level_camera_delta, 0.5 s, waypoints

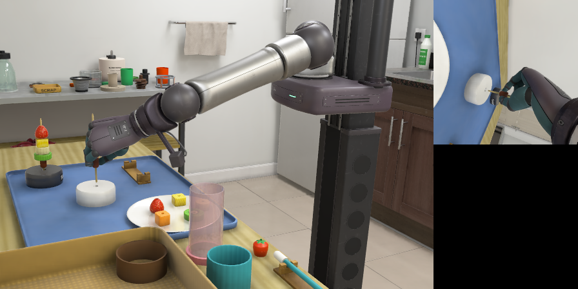R -248 327 1019, -47 63 62, -80 0 -60, 2, tips 15 35 124, 16 59 125, 6 45 63, -10 43 56, -22 42 51. Camera 420, 1 27 96, 100 -3 0

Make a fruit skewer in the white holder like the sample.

R499512500500500500498t502517494i503483494m500500500r500500500l500500500
